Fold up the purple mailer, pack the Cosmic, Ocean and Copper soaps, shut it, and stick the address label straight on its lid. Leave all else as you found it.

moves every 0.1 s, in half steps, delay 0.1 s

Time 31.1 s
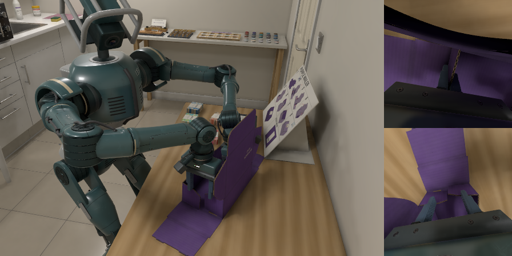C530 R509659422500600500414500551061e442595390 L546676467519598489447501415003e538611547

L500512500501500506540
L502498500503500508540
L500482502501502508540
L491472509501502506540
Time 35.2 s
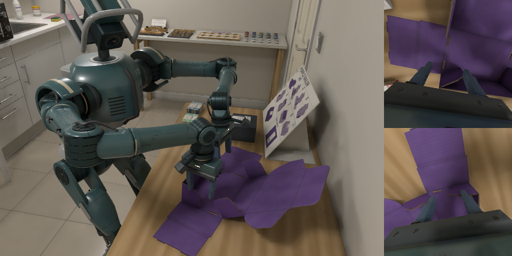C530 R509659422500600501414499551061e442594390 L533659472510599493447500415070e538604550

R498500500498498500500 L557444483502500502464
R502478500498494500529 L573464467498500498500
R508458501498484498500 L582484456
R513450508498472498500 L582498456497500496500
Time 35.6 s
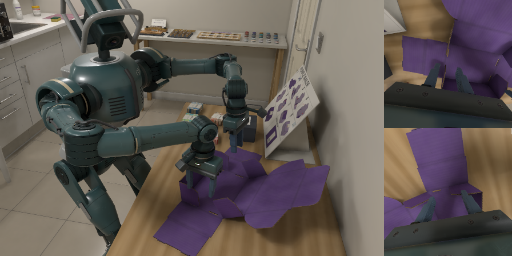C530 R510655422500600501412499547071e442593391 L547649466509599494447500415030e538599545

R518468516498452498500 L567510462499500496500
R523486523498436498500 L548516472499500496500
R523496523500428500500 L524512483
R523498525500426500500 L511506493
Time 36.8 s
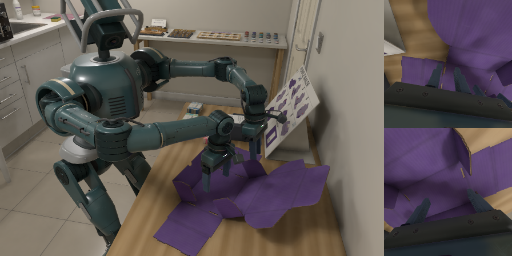C530 R523663435500600500440500420090e457600401 L558651460511599493447500415030e537600538

R505548505500478498500
R502538500
R500532498
R498534500
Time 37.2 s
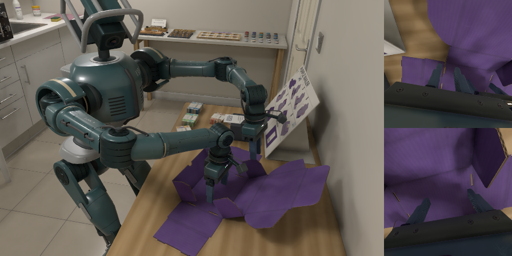C530 R524672435500600500449500414090e457605402 L558651460511599493447500415030e537600538

R500532500
R502532500
R500530500
R500532500
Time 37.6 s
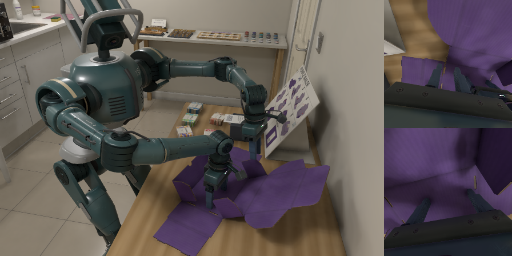C530 R524677435500600499449500414090e458607402 L557650460511599493447500415030e537600538

R500534500
hold
hold
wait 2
L508520499500498500494
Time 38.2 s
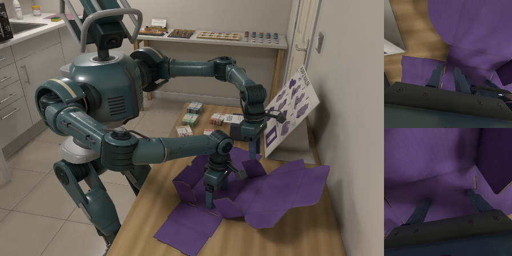C530 R524677435500600499449499414090e458607403 L557651460512599493447500415030e537600538

L514536500500496502500
L516548500502496502493
L516546498
L510546497
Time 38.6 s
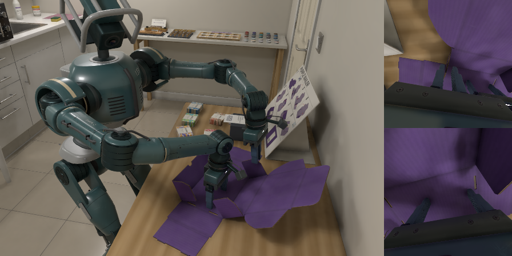C530 R524677435500600499449499414090e458607403 L559658460511599493448500414018e537604537

L506540499
L502526498
hold
hold
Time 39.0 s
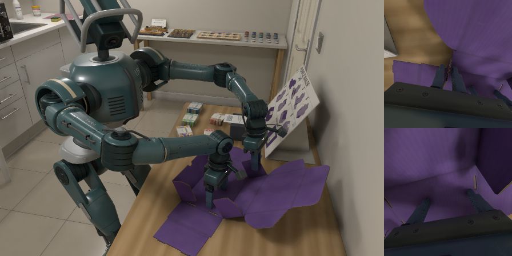C530 R524677435500600499449499414090e458607403 L560664460511599493448500414018e537606537

L502502498500498502492
hold
L502504498500500500500
L502504498500500500496
hold
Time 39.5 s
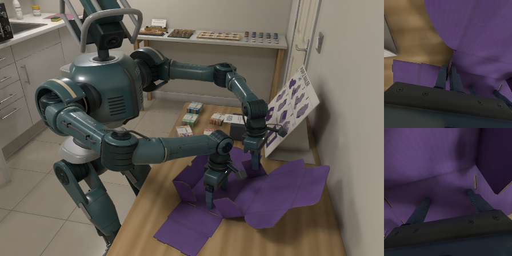C530 R524677435500600499449499414090e458607403 L560663460511599493449500414006e537606537

L506504501502500500497
hold
hold
hold
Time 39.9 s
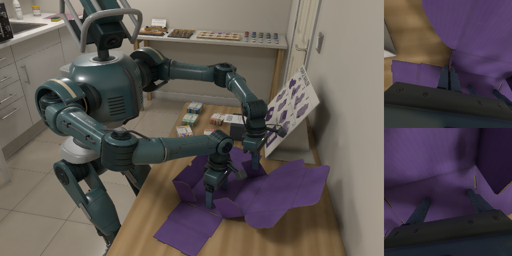C530 R524677435500600499449499414090e458607403 L559663460511599493448499414002e537606537

hold
L488502513500498498500
L471502523499498494500
L454506530499500496500
L450514532500500498500
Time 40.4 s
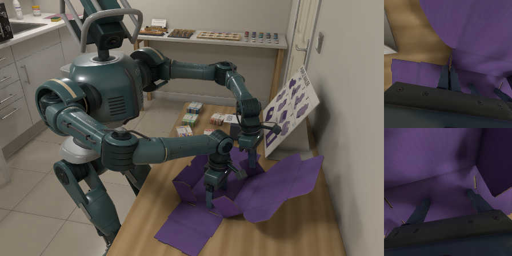C530 R524677435500600499449499414090e458607403 L556663462516598490449499414003e538606541

L448524530500500498500
L452536528502500500500
L461546523502500502500
R501534496502502500500 L472554517
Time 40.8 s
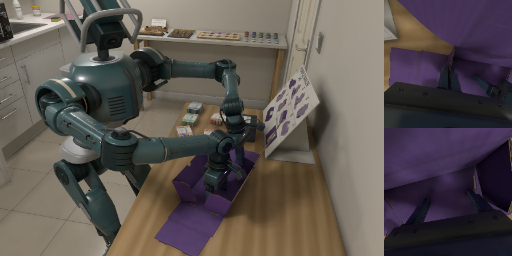C530 R524677435500600499450499414090e458607403 L546666468522597487448501414003e538607550

L487562508503500508500
L502568502505500511500
L510570497
L510572497501500508500
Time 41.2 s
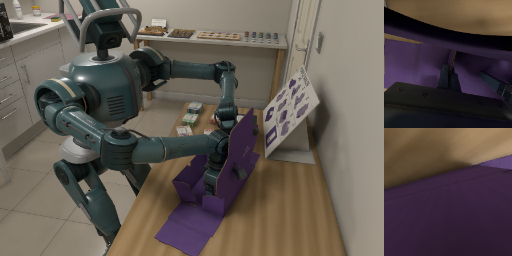C530 R524677435501600499449499414090e458607403 L544672469520597489448501414003e538610549

L508558499
L508544499
hold
hold
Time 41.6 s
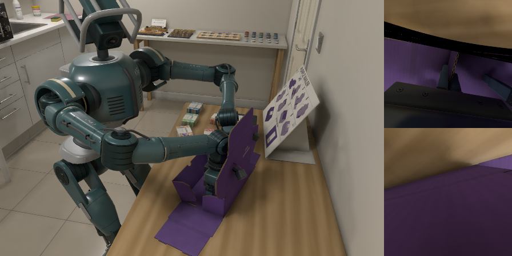C530 R524677435500600499449499414090e459607403 L545675469520597489449501414003e538611549

hold
R496510499500500498500
R490482503499498494472
R481438508497500492500
R479396509497508490500 L502534502
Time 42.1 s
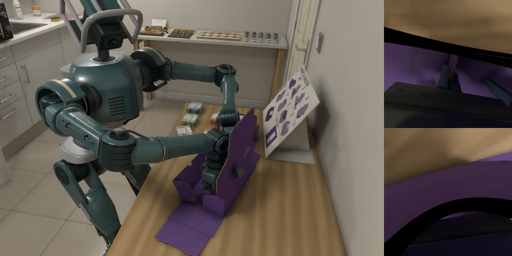C530 R522674436503600498450500413084e457606402 L545676469519598489448500414003e538611549

R467392506499532494500
R460408501502556498500
R460438495506570503500e472458482
R467468488508574503500e476472485
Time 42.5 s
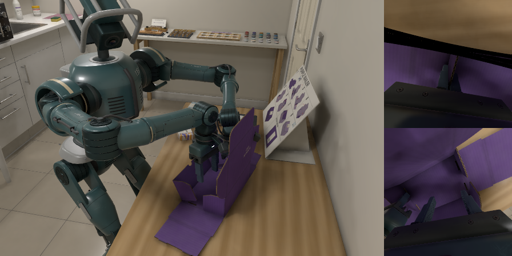C530 R515653437507600496428502430062e451595397 L545676469519598489449500414003e538611549

R474492483506576503500
R476502481505576505500
R474506479505576505500
R471506478504576502500
